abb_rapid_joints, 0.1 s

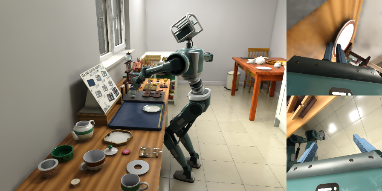R joints 116 113 -115 135 -98 96 -157, 240 -421 872, 0 0 -100, 0 -100 0, 110. L joints 72 -8 -106 46 -149 36 -16, 658 -111 762, 74 -27 -62, 58 -21 79, 13. Torso joints 331. Base. Camera -479 1758 1411, 45 -83 -33, -88 -47 -2
T_ROB_R: MoveAbsJ [115.5,113.4,-115.2,134.8,-98.1,95.9,-156.8], vmax, fine, tool0;
T_ROB_R: g_MoveTo 110.0;
T_ROB_L: MoveAbsJ [71.5,-7.7,-105.7,46.0,-149.0,35.5,-16.4], vmax, fine, tool0;
T_ROB_L: g_MoveTo 12.9;
Set_torso [331.0];
Set_base [0.0,0.0,0.0];

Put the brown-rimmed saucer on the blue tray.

T_ROB_R: MoveAbsJ [115.5,113.4,-115.2,134.7,-98.0,95.8,-156.8], vmax, fine, tool0;
T_ROB_L: MoveAbsJ [71.0,-9.8,-105.7,41.6,-147.2,33.7,-18.6], vmax, fine, tool0;
Set_base [0.0,0.2,0.0];
